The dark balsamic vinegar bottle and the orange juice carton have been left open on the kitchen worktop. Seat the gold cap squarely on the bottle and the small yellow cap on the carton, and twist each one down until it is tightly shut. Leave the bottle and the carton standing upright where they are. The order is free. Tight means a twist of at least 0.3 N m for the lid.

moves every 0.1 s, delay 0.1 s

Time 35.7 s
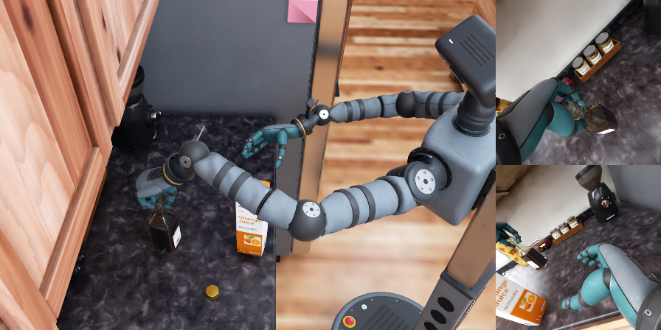C547 R509757499458534415410500544086t515496624i521597626m504597625r488599621l472599605e618740536 L449732439499600500598501479019t515473624i523440625m507438625r490459558l479460552e529696399

L535495526500502499500
L535496526500502499500
L535497526501502500500r499499499l500499500
L535498525501502499500
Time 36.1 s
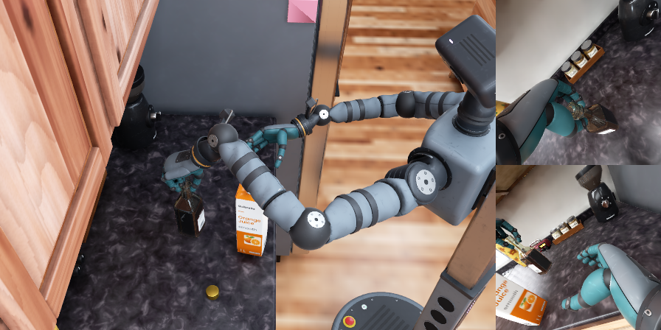C547 R509757499459534415410500544086t515496624i521597626m504597625r488599621l472599605e618740536 L464730451499600500597501476019t514473624i523439625m506439625r490459557l478459551e530698395

L534498525500502499500e498494505
L534498526e498491506
L535498525500502500500
L535500525500503499500
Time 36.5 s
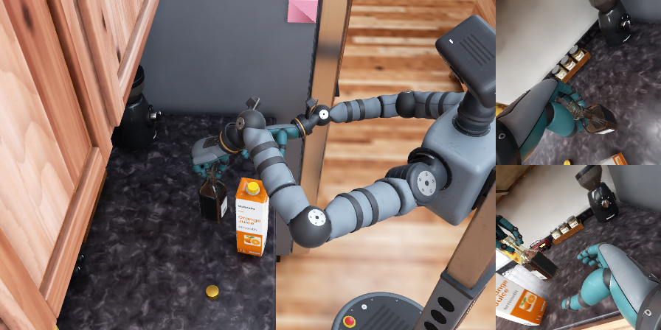C547 R509757499459533415410500544086t515496624i521597626m504597625r488599621l472599605e618740536 L478731463499600500597501474019t514473624i523439625m506439625r490458556l478458551e530697395

L535501525
L533501524500502500500
L530502521500503500500
L526504517500503499500
